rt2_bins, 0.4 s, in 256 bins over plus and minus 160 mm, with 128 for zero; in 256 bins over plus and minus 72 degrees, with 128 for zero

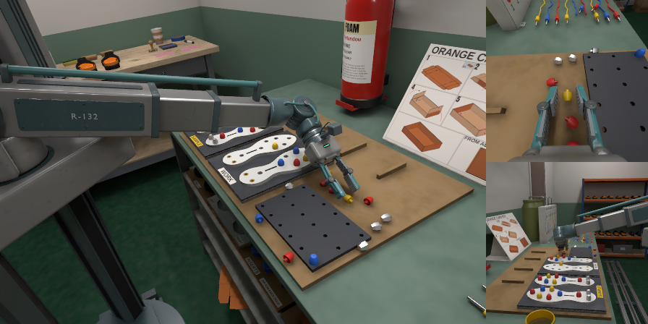R 629 391 47, 67 -46 -59, -56 -83 0, 32. Base. Camera 740 -208 525, -46 70 -54, 87 47 -12

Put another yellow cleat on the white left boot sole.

0 128 128 119 128 128 128 169 128 128 128
